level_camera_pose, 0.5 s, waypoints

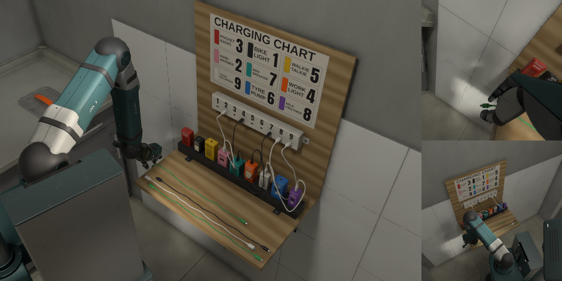R -233 1147 1131, -15 98 13, 64 0 77, 12, tips 15 28 124, 15 66 125, 6 44 74. Base. Camera 1989, 0 67 74, 100 0 0
R442787533485598513564500577012t500500500i500500500m500500500 B500500500

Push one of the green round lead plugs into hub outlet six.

R442782533485598513564499577010t500502500i501498500m500499500
